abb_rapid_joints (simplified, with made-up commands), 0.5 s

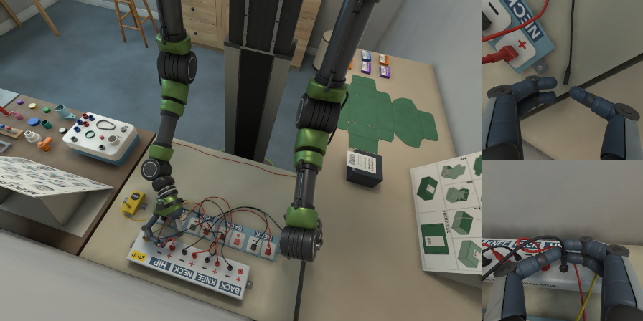R joints -3 -1 62 100 -44 -19, 594 -113 86, 95 10 -29, 12 -99 5, 2, tips 0 -10 129, 12 8 130, -12 11 131. L joints 5 10 69 -28 -108 -45, 460 302 45, 1 0 -100, -78 62 0, 17, tips 0 18 129, 12 -16 131, -12 -16 131. Torso joints 788. Base. Camera 664 124 810, -52 -10 -85, -28 96 6
T_ROB_R: MoveAbsJ [-2.8,-1.4,62.1,100.1,-43.7,-18.8], v10, fine, tool0;
T_ROB_R: g_MoveTo 2.3;
T_ROB_R: Set_thumb [0.0,-9.7,128.5];
T_ROB_R: Set_index [11.5,8.2,130.0];
T_ROB_R: Set_middle [-11.5,11.2,131.1];
T_ROB_L: MoveAbsJ [4.7,10.2,69.4,-27.8,-108.4,-45.0], v10, fine, tool0;
T_ROB_L: g_MoveTo 16.6;
T_ROB_L: Set_thumb [0.0,17.7,129.5];
T_ROB_L: Set_index [11.5,-15.9,131.0];
T_ROB_L: Set_middle [-11.5,-16.1,130.9];
Set_torso [788.2];
Set_base [0.0,0.0,0.0];

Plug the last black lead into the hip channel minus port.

T_ROB_R: MoveAbsJ [-2.8,0.2,58.1,102.4,-44.3,-22.0], v40, fine, tool0;
T_ROB_R: g_MoveTo 0.0;
T_ROB_R: Set_thumb [0.0,-2.6,124.3];
T_ROB_R: Set_index [11.5,3.0,127.6];
T_ROB_R: Set_middle [-11.5,4.0,127.8];
T_ROB_L: g_MoveTo 16.8;
T_ROB_L: Set_thumb [0.0,18.4,129.8];
T_ROB_L: Set_index [11.5,-16.6,131.3];
T_ROB_L: Set_middle [-11.5,-16.8,131.2];
Set_base [-0.1,0.1,0.0];
